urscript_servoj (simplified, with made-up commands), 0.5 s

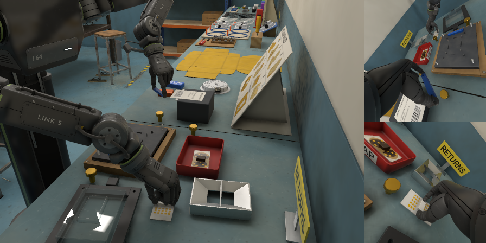R joints 83 37 -107 71 77 -32 22, 658 -200 16, 0 0 -100, 93 36 0, 16, tips 13 19 104, 13 59 106, 6 37 62, -8 34 55, -18 33 50. L joints 116 52 -130 133 51 -44 68, 435 129 117, 0 0 -100, -86 51 0, 43, tips 14 -1 104, 12 -76 105, 6 -38 53, -8 -36 47, -18 -35 43. Torso joints 662. Base. Camera 929 -600 473, -43 77 -47, 87 49 -1
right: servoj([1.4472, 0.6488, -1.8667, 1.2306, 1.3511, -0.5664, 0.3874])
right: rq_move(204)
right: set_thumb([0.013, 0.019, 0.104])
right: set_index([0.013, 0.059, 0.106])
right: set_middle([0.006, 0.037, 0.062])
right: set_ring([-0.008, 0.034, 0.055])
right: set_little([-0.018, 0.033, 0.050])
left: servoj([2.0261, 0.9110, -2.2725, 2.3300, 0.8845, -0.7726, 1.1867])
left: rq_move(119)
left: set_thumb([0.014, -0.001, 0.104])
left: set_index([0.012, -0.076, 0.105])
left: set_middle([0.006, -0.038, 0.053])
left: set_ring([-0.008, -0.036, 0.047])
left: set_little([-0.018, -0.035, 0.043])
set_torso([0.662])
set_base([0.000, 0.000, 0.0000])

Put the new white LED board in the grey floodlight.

right: servoj([1.4419, 0.6455, -1.8650, 1.2203, 1.3580, -0.5632, 0.3772])
right: rq_move(228)
right: set_thumb([0.013, 0.022, 0.104])
right: set_index([0.013, 0.051, 0.106])
left: servoj([2.0256, 0.9094, -2.2724, 2.3275, 0.8861, -0.7715, 1.1858])
left: rq_move(166)
left: set_thumb([0.014, -0.019, 0.104])
left: set_index([0.013, -0.060, 0.105])
left: set_middle([0.006, -0.037, 0.053])
left: set_ring([-0.008, -0.036, 0.046])
left: set_little([-0.018, -0.034, 0.044])
